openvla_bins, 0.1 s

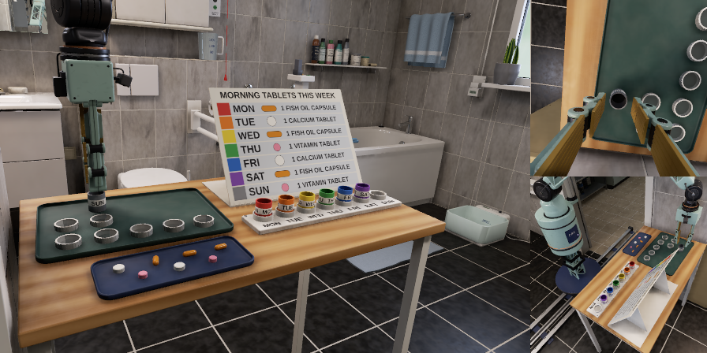R -365 -2 837, -6 95 30, 50 29 -81, 50. Camera 356, 6 -95 -30

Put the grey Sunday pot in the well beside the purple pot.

128 133 130 128 128 128 73
